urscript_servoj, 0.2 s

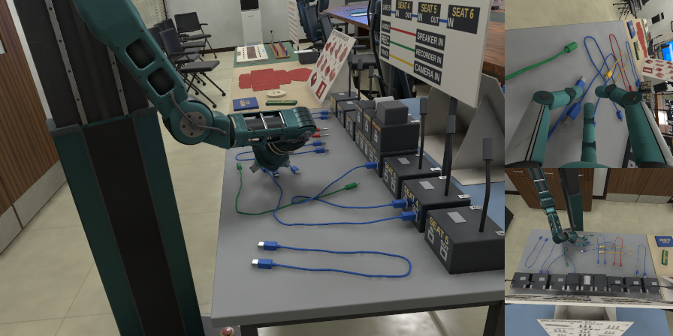R joints -83 17 65 39 -108 -28, -58 397 51, -77 33 -54, 9 90 42, 24, tips 0 -21 153, 18 10 152, -18 10 153. Torso joints 737. Base. Camera 829 -111 508, -80 41 -43, 50 86 -10
servoj([-1.4487, 0.2967, 1.1394, 0.6882, -1.8847, -0.4913])
rq_move(213)
set_thumb([0.000, -0.021, 0.153])
set_index([0.018, 0.010, 0.152])
set_middle([-0.018, 0.010, 0.153])
set_torso([0.737])
set_base([0.000, 0.000, 0.0000])

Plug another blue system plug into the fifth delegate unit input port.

servoj([-1.4843, 0.3793, 0.9918, 0.6427, -1.8806, -0.5845])
set_base([0.000, 0.000, -0.0001])
